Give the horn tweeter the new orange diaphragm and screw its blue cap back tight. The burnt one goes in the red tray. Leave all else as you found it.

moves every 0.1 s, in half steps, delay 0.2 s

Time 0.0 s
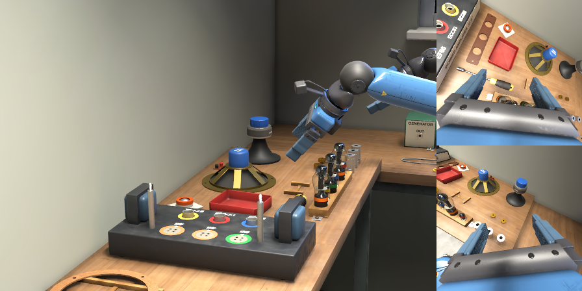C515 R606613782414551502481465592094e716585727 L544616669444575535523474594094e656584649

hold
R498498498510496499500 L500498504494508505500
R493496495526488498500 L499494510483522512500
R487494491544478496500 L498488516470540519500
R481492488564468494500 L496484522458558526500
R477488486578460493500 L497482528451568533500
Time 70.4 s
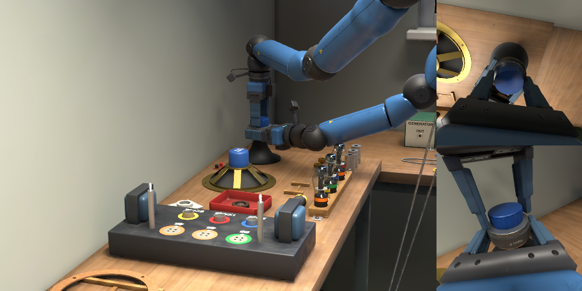C515 R528638798431508572572500569078e638598739 L530632795500600500530500596063e568574724

L500498498500392500500
L500498500500392500500
L500500500500390500500
L502500500500390500500
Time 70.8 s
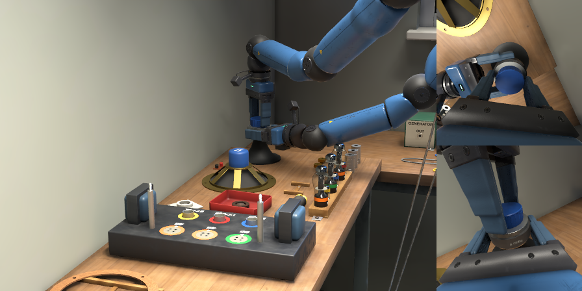C515 R528638798431508572572500569078e638598739 L530632795500600500450500587063e568575724

L502498500498392500500
L502498500498392500500
L500498500500392500500
L500500498500392500500
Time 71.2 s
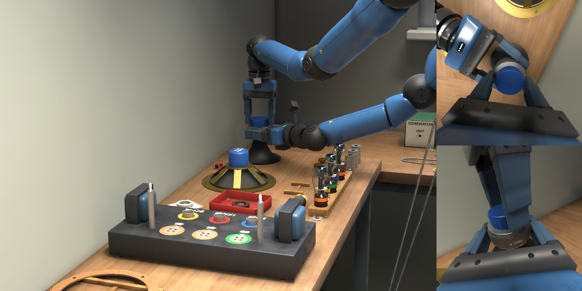C515 R528638798431508572572500569078e638598739 L530632795500600500402500521063e568574724

L500500498500392500500
L502498498500392500500
L502498500500392500500
L502498500500392500500
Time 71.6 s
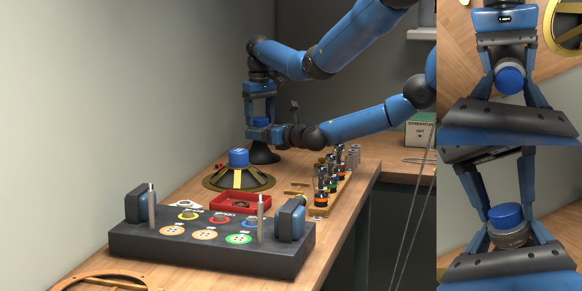C515 R528638798431508572572500569078e638598739 L530632795500600500419500442063e568574724

L502498500500392502500
L500498498500392502500
L500500498500390500500
L500500498500390500500
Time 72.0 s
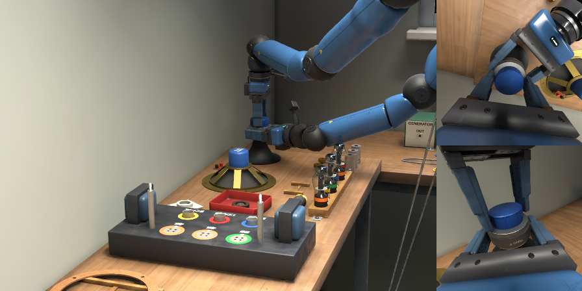C515 R528638798431508572572500569078e638598739 L530632795500600500488500401063e568574724

L502498500500392500500
L502498500500396500500
L502498500500406500500
L500498500500424500500
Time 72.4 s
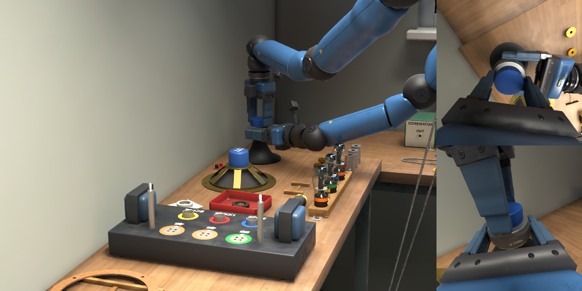C515 R528638798431508572573500569078e638598739 L530632795500600500565500424063e568574724

L500498498500458500500
L502498498500486502500
hold
L502498500500500500460
